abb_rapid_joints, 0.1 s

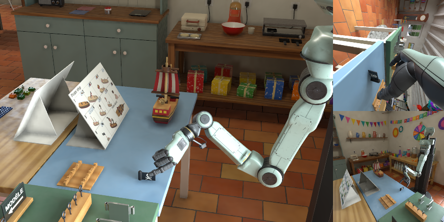R joints 28 9 118 48 -83 -109, 634 -107 78, 79 -20 -57, 24 97 0, 66, tips 20 0 149, 20 117 150, 8 52 90, -13 48 80. Torso joints 494. Base. Camera 740 1159 963, -11 -89 -45, -99 11 1
MoveAbsJ [27.5,9.0,117.7,48.1,-83.0,-109.2], vmax, fine, tool0;
g_MoveTo 65.7;
Set_thumb [19.7,-0.4,148.8];
Set_index [19.7,116.7,150.2];
Set_middle [7.7,52.0,89.7];
Set_ring [-13.3,48.1,80.0];
Set_torso [494.1];
Set_base [0.0,0.0,0.0];

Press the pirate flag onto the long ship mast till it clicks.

MoveAbsJ [27.2,9.2,115.1,48.1,-81.1,-110.9], vmax, fine, tool0;
g_MoveTo 51.8;
Set_thumb [19.7,10.6,148.8];
Set_index [19.8,106.7,150.2];
Set_middle [7.7,52.0,89.6];
Set_ring [-13.3,48.1,80.2];
